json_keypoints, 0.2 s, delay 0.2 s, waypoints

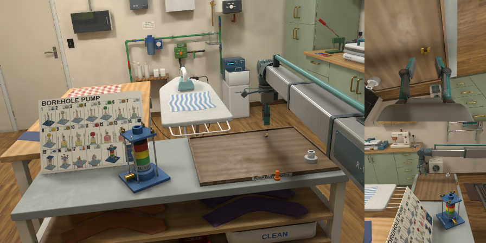R 1041 -79 87, 0 0 -100, 97 -23 0, 46. Camera -205 356 581, 94 -5 -35, -9 -99 -8
{"arm": {"points": [1041.2, -79.4, 207.1, 1009.2, -71.8, 87.1, 1073.7, -86.9, 87.2]}}

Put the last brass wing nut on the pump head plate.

{"arm": {"points": [1041.8, -79.2, 188.1, 1009.7, -71.5, 68.0, 1074.3, -86.8, 68.1]}}
